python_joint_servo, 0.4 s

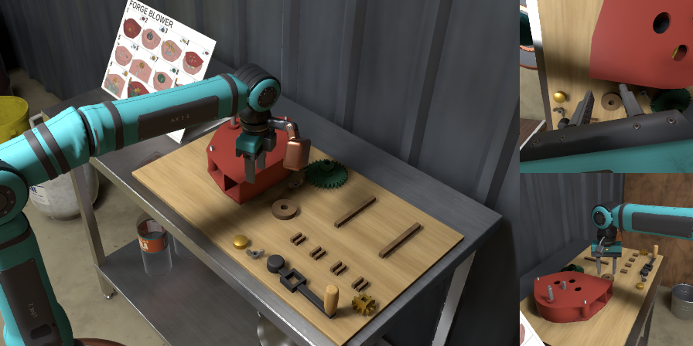R joints -2 -5 100 0 85 59, 603 18 111, 0 1 -100, 84 54 0, 47. Base. Camera 47 -880 959, 42 66 -63, 84 -54 0
arm.servo_j([-0.031, -0.092, 1.744, 0.006, 1.490, 1.026])
arm.gripper.move(0.047)
base.move(0.000, 0.000, 0.000)

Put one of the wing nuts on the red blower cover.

arm.servo_j([0.145, -0.180, 1.870, -0.001, 1.450, 0.582])
arm.gripper.move(0.036)
